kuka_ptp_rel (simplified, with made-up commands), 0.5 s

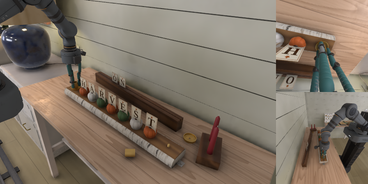R joints -79 70 53 91 -10 41 122, 496 224 75, 0 1 -100, -83 56 1, 29. Torso joints 840. Base. Camera 21 -674 570, 66 58 -49, 67 -74 3

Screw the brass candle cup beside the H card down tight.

PTP_REL {A1 -2.62, A2 2.73, A3 0.70, A4 -2.90, A5 -1.32, A6 2.81, A7 37.44}
GRIP(43.9)
SET_torso({t1 -3.6})
